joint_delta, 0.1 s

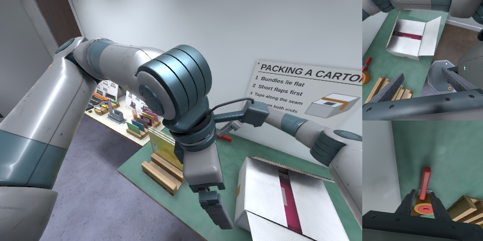R joints 80 27 -91 56 -73 59 133, 817 -154 63, 18 47 -86, -93 37 0, 50. L joints 109 17 -71 140 -75 75 43, 299 -51 339, 3 -37 -93, -100 -9 0, 128. Torso joints 695. Base. Camera 142 12 636, 79 13 -59, 16 -99 0

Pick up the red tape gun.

R477467501453499484480500 L500500500500500500500501 B500500500
